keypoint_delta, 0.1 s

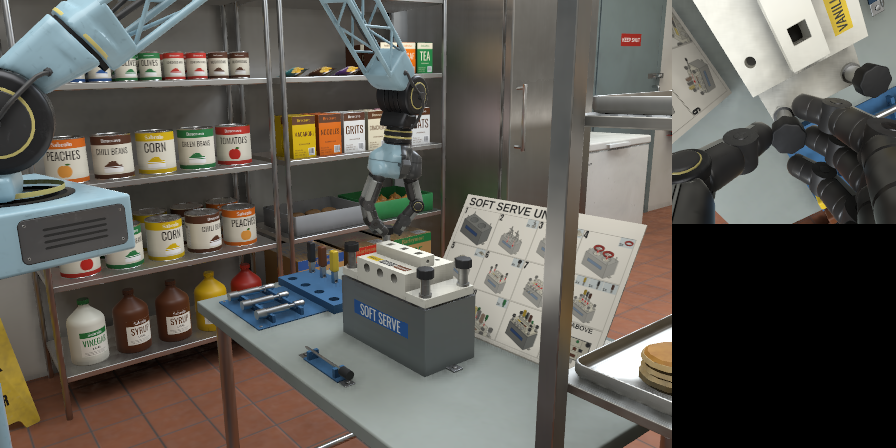R 104 305 1251, -12 99 -2, -99 -12 -8, 25, tips 0 -22 176, 30 15 176, 0 27 179, -30 15 176. Base. Camera 527, -1 23 97, 100 3 0

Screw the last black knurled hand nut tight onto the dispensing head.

R497509501491499499520504502t500509497i500500500m500485496r500500500 B500500500
